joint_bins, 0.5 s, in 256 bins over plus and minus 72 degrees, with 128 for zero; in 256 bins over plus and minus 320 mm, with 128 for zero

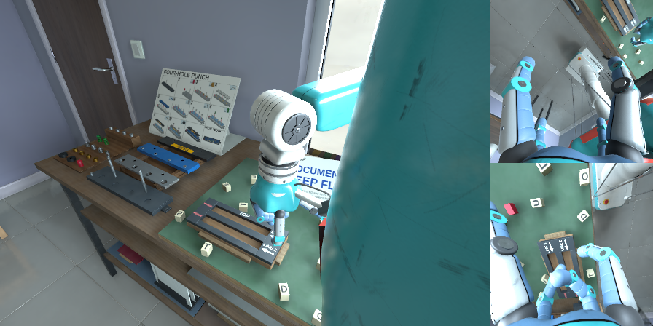R joints -2 66 -38 132 45 -82 20, 218 -352 143, -1 -2 -100, 84 54 -2, 73, tips 0 -104 101, 21 0 123, 0 -17 79, -21 0 123. L joints 103 16 -68 89 -78 95 4, 348 -67 477, 0 0 -100, 0 -100 0, 126, tips 0 73 123, 73 0 123, 0 -73 123, -73 0 123. Torso joints 650. Base. Head -60 32. Camera 121 -78 466, 42 -73 -53, -87 -50 0

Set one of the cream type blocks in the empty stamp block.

121 110 112 119 101 131 133 147 128 128 128 128 128 128 128 128 128 128 128 128 128 128 128 128 128 128 128 255 128 128 128 128 128 128 128 128 128 128 128 128 128 128 128 128 128 128
